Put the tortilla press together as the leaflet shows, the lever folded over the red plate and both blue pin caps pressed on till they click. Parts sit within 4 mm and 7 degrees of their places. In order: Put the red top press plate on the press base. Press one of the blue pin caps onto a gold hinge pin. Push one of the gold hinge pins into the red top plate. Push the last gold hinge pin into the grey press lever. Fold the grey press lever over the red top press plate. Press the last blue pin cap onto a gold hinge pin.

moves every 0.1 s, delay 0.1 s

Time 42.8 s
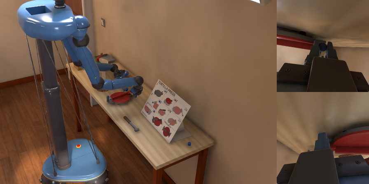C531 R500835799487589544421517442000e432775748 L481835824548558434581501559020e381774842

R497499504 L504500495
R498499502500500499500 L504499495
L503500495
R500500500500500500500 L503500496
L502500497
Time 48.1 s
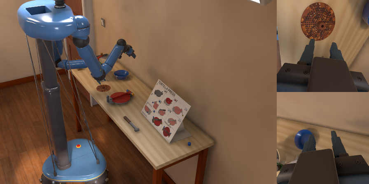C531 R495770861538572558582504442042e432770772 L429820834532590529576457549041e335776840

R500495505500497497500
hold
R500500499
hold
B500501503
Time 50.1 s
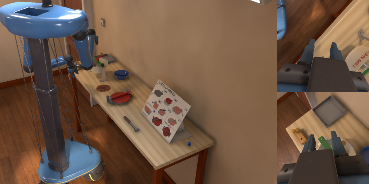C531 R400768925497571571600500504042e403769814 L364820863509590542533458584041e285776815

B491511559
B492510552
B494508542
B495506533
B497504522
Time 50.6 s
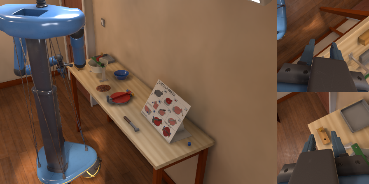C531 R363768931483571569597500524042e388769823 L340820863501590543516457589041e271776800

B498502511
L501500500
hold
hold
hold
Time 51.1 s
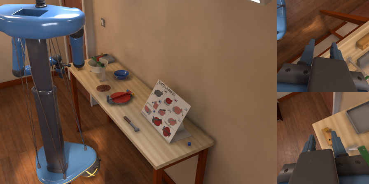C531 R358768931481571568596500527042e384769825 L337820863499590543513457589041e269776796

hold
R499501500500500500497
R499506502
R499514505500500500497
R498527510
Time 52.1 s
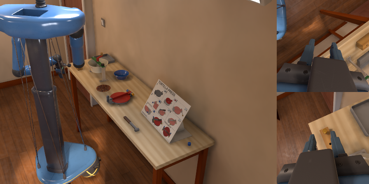C531 R356794941481571568596500527039e384769824 L337820863499590543513457589041e269776796

R498531511
R499519507
R499508503
hold
R500499500
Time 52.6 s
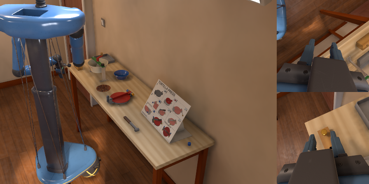C531 R355806945481571568596500527039e384768827 L337820863499590543513457589041e269776796

hold
hold
R500500500
hold
R500500500
hold
R500500500
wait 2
R500506503
R499513506
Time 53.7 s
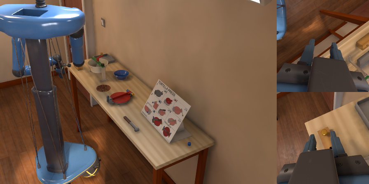C531 R355806945481571568596500527039e384768827 L337820863499590543513457589041e269776796

R498521510
R497526514
R497523514
R497517512
R497510509
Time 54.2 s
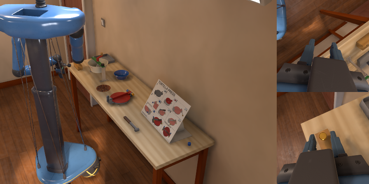C531 R353818952481571568596500527039e382764834 L337820863499590543513457589041e269776796

R498506505
R499502502
hold
hold
R500500500500500500461
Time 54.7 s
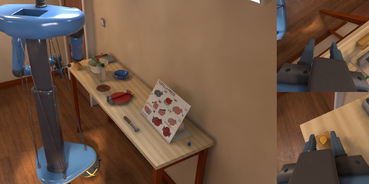C531 R353820954481571568596500527039e381761838 L337820863499590543513457589041e269776796

hold
hold
hold
hold
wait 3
R500495500
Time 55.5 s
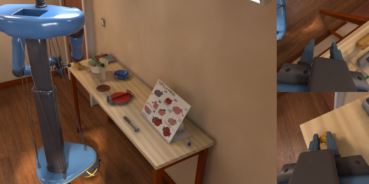C531 R353820954481571568596500527021e381761838 L337820863499590543513457589041e269776796

R500489500
R500480500
R501472499
R502467494
R503465488
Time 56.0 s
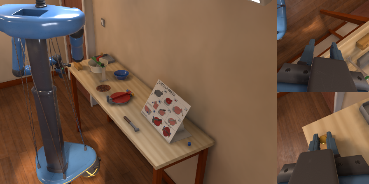C531 R353812954481571568596500527021e382762836 L337820863499590543513458590041e269776796

R505463476
R508462463
R510462454
R511461450
R512460448
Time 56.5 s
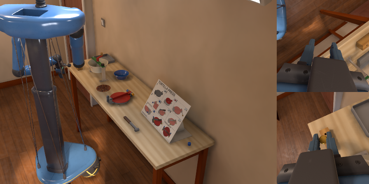C531 R356792938481571568596500527021e385770823 L337820863499590543513458590041e269776796

R512461449
R511463451
R510466455
R507474466
R504484479
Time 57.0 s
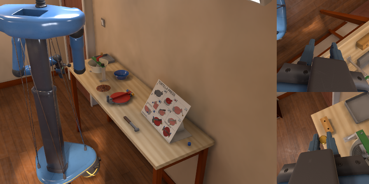C531 R363771911481570568596500527021e388776807 L337820863499590543513458590041e269776796

R502492490
hold
hold
hold
hold
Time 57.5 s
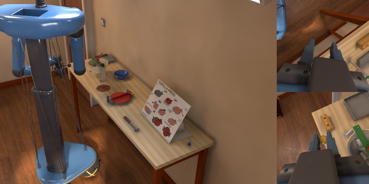C531 R364767905481571568596500527021e389776805 L337820863499590543513457590041e269776796

B498497498
B494492495
B489486492
B486481488
B482476485
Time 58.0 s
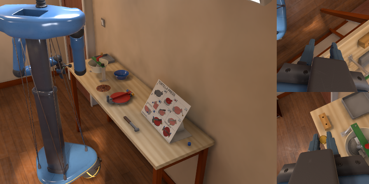C531 R368767903482571568597500526021e392776802 L340821860500590543515458589041e272776794

B478472482
B475468479
B473465477
B471463476
B470462475
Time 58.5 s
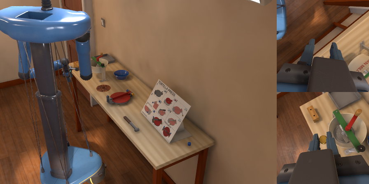C531 R391767884487571570598500519021e407776782 L360820844503590543521458588041e287776783

B469460474
B469460474
B469461475
B471463476
B472465477
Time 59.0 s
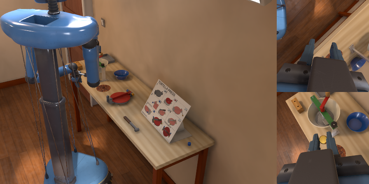C531 R419767856494571571600500509021e424776754 L384820820507590542530457585041e305776767

B475468479
B478471481
B482475484
B485480487
B489486491
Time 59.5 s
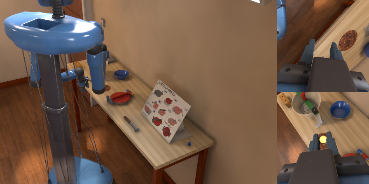C531 R438766833499570571600500501021e436776730 L401820799510590542536457583041e318776753

B493491494
hold
B498496498
B497491495
B494484491
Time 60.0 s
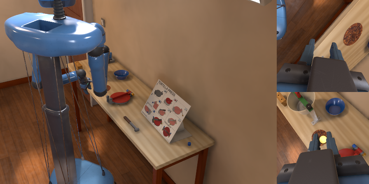C531 R443767827501571571600500499021e439776724 L405820794511590542538457582041e322776749

B492478488
B489472485
B487467482
B485463480
B484460478
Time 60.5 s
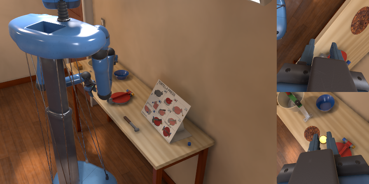C531 R458767813504571571600500494021e449776710 L418820782513590541542458580041e333776741

B483457476
B482454475
B481453475
B481453474
B481454474
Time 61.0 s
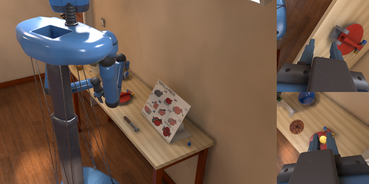C531 R484767786511571570599500485021e465776684 L441820758517590539549458576041e352776725

B482456476
B483459478
B485462479
B487466481
B489471484
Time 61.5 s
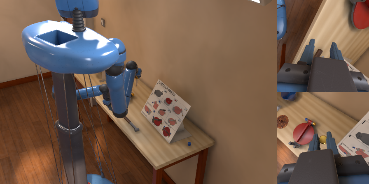C531 R506767756517571569597500476021e478776657 L461820732521590538556457571041e369776708

B491477487
B493483490
B496489494
B498495497
B499493496
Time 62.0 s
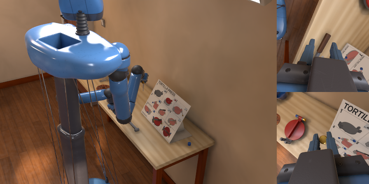C531 R516766740520570568596500472021e483776643 L470820719522590537559457568041e377776699

B498482491
B498470485
B497462481
B496458480
B496460481
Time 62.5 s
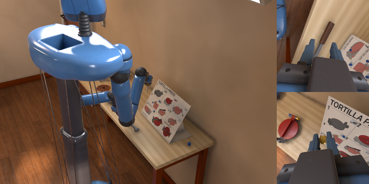C531 R527767729523571567595499467021e491776632 L480820709524590535562458566041e387776692

B497469484
B498482490
hold
hold
B500500500
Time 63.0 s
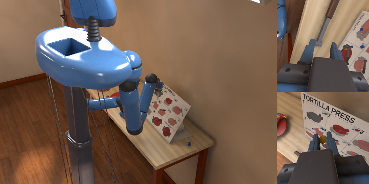C531 R541767711526570566593501463021e499776617 L493820694525590535565457563041e399776683

B500498499
B500496498
B500494497
B499494497
B499494497
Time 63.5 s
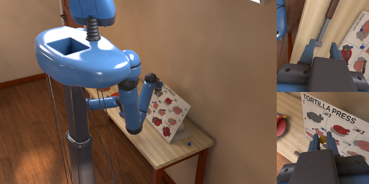C531 R542767710527571566593500462021e500776616 L494820693526590535565457563041e400776682

B500494497
B500493497
B499492496
B499491495
B499491495
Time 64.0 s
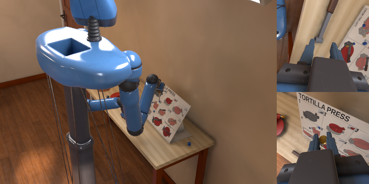C531 R545767707528571565592500461021e502776612 L497820690526590534566458562041e403776679

B499490495
B499490495
B499490495
B499490495
B500490495
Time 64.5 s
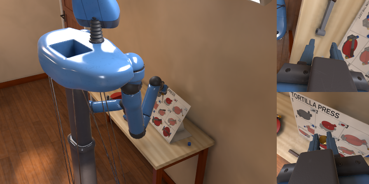C531 R550767700529571565591500460021e505776607 L501820684527590534567457560041e407776676

B500489495
B499489495
B499489495
B499490494
B499490495
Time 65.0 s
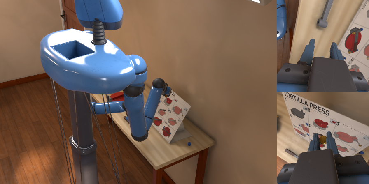C531 R555767693530571564591500458021e508776601 L506820678527590533569458559041e411776672

B499491495
B499491495
B499491496
B500492496
B500493496
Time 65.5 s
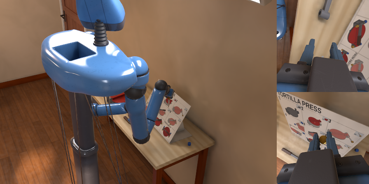C531 R559767686531571564590500456021e510776595 L510820673528590533570457558041e415776668

B499493496
B499494497
B500495498
B500496498
B499496498
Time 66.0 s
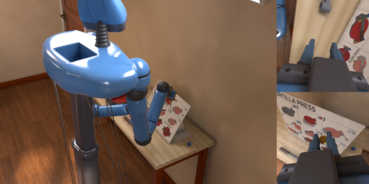C531 R562767682532571563589500455021e512776592 L513820669528590532570457557041e418776666

B500497498
hold
hold
hold
hold
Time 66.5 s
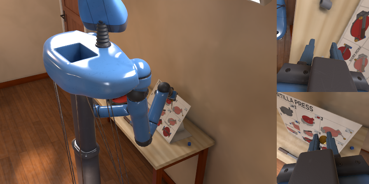C531 R563767680532571563589500454021e513776590 L514820668529590532571457557041e419776665

hold
hold
hold
hold
hold
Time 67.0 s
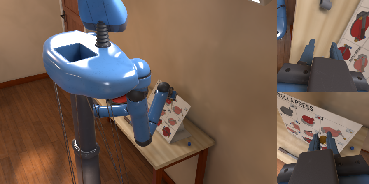C531 R563767681532571563589500454021e513776590 L514820668529590532571457557041e419776665

hold
hold
hold
hold
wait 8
L496501509500501504496
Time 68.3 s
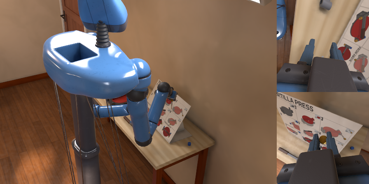C531 R563767681532571563589500454021e513776590 L514820668529590532571457557041e419776665

L490503520500502509500
L483505536500502516500
L477506549500503522500
L475507555500504524500
L475506553500504524500
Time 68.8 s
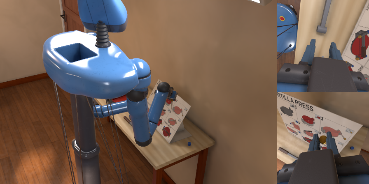C531 R563767681532571563589500454021e513776590 L505823686505595530582479553037e422777659

L480504541501503519500
L487502527501502512500
L494500513501501506500
L498499504
hold
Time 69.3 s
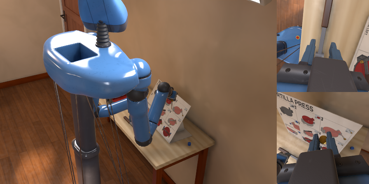C531 R563767681532571563589500454021e513776590 L498825702483594530587500550037e432778658

hold
hold
hold
hold
L500500499
